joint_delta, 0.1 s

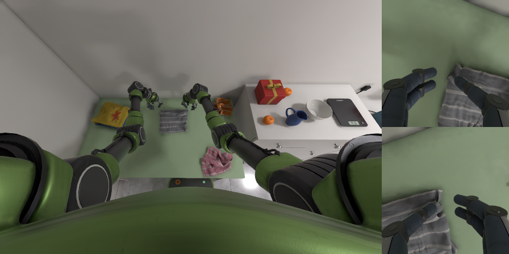R joints -17 33 52 37 -65 106, 666 13 856, 8 -1 -100, -19 -98 -1, 28, tips 0 -23 145, 12 22 146, -12 22 146. L joints 12 32 54 40 -84 85, 669 275 856, 6 2 -100, 21 -98 -1, 28, tips 0 23 145, 12 -22 146, -12 -22 146. Torso joints 699. Base. Head 0 64. Camera 98 1 1683, 43 0 -90, 0 -100 0

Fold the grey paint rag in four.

R498467567470505600501t500500500i500500500m500501500 L508465568500517593501t500500500i500499500m500499500 B500500500
